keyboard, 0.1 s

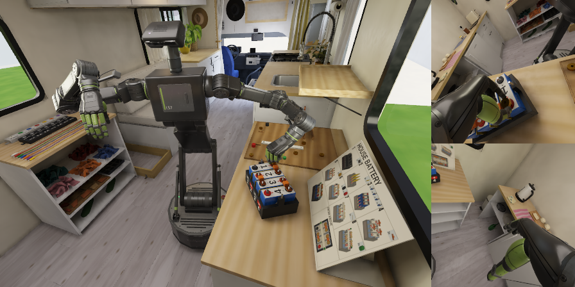R -446 344 658, -1 100 0, 32 0 -95, 96, tips 15 -12 123, 21 106 124, 4 106 125, -13 107 122, -28 104 102. L 231 592 703, 0 100 -1, 99 0 17, 10, tips 17 -29 124, 15 -64 126, 7 -44 69, -10 -42 62, -21 -40 56. Base. Camera 726, -4 56 83, 100 7 0

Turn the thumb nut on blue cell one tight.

L> x10 thumb -2 0 0
